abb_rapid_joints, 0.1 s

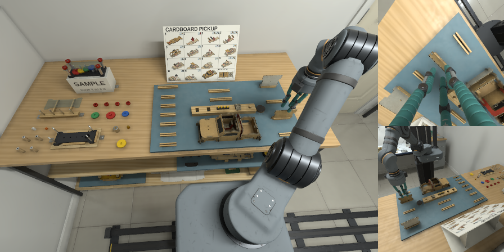R joints 47 -14 43 85 -16 61 -140, 527 -346 108, 0 0 -100, -100 0 0, 28. Torso joints 775. Base. Camera 10 164 776, 54 -3 -84, -6 -100 0
MoveAbsJ [46.7,-13.5,42.9,85.0,-15.9,60.8,-140.1], vmax, fine, tool0;
g_MoveTo 28.4;
Set_torso [775.2];
Set_base [0.0,0.0,0.0];

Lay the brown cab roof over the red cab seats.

MoveAbsJ [46.7,-13.5,43.2,84.9,-15.8,60.6,-140.0], vmax, fine, tool0;
